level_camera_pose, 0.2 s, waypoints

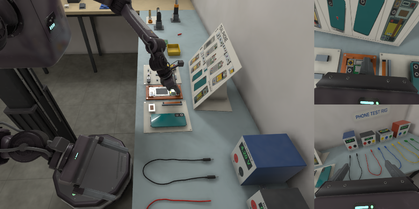R -101 459 196, 89 45 -10, -15 7 -99, 110. L 113 654 718, 51 86 3, 5 1 -100, 0. Base. Camera 681, 0 73 69, 100 0 0
R475615299589545490485507401110 L528663429551586503505501400000 B500500500

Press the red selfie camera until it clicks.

R475615299588545490485507401110 L528664430551586503505501400000
